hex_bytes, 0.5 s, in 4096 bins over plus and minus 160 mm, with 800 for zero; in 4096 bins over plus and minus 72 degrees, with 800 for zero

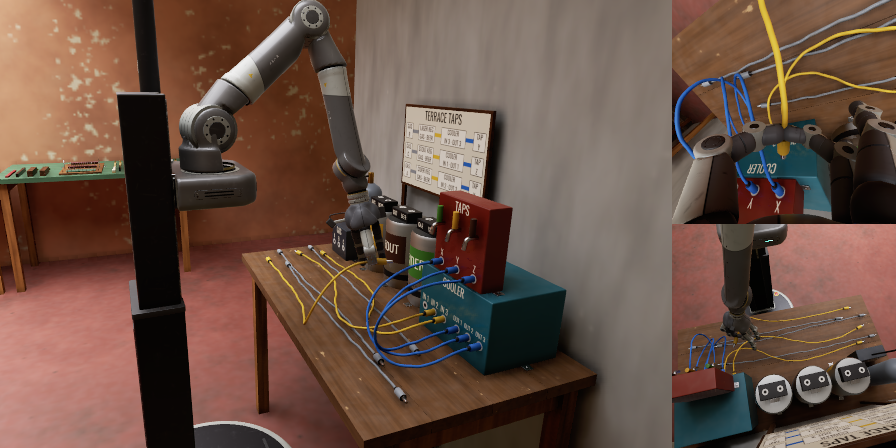R 112 479 1267, 24 95 -18, 5 17 98, 0, tips 0 -11 157, 30 94 177, 0 7 160, -30 94 177. Base. Camera 696, 0 28 96, 100 -2 0

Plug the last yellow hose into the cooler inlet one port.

7AF8A5B687FB7D06ACFFF800800800800800800800800800800800800800800800
